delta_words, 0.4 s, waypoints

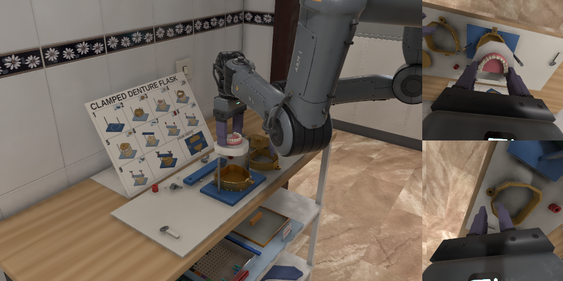R 217 577 1090, 0 100 0, -100 0 4, 27. L 51 461 963, 0 100 -1, -62 -1 -79, 64. Base. Camera 633, 0 44 90, 100 1 0

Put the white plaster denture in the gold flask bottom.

R right 0 L right 6 down 73 away 3 tipaway 0 close 10 B500500500
